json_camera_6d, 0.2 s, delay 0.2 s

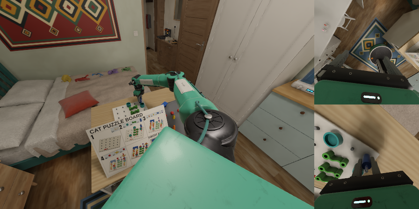R -161 -47 985, -1 73 69, 38 -63 68, 25. L -644 314 27, 0 73 68, 57 -56 60, 110. Base. Head -55 43. Camera 697, 0 -73 -68
{"right": {"position": [-0.161, -0.047, 0.985], "rotation": [-0.926, -0.267, 0.265, 0.376, -0.632, 0.677], "gripper": 0.025}, "left": {"position": [-0.644, 0.314, 0.027], "rotation": [-0.820, -0.392, 0.417, 0.572, -0.560, 0.599], "gripper": 0.110}, "base": [0.000, 0.000, 0.000], "head": [-0.961, 0.751]}

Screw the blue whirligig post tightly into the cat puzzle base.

{"right": {"position": [-0.161, -0.047, 0.985], "rotation": [-0.926, -0.267, 0.266, 0.376, -0.632, 0.677], "gripper": 0.035}, "left": {"position": [-0.644, 0.314, 0.027], "rotation": [-0.820, -0.392, 0.417, 0.572, -0.560, 0.598], "gripper": 0.110}, "base": [0.000, 0.000, 0.000], "head": [-0.961, 0.751]}
